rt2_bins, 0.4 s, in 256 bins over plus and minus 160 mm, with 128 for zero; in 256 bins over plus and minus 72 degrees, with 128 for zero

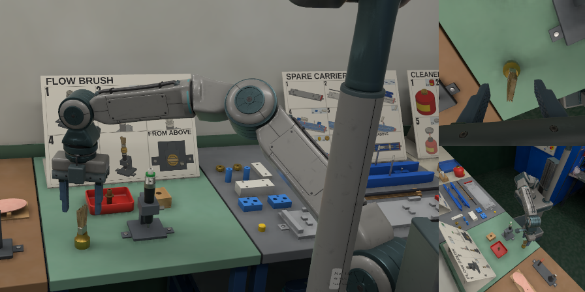R 424 531 99, 0 -1 -100, -14 -99 1, 59. Base. Camera -717 408 730, 91 -13 -38, -11 -99 8

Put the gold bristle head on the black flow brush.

0 127 128 86 128 128 128 117 128 128 128
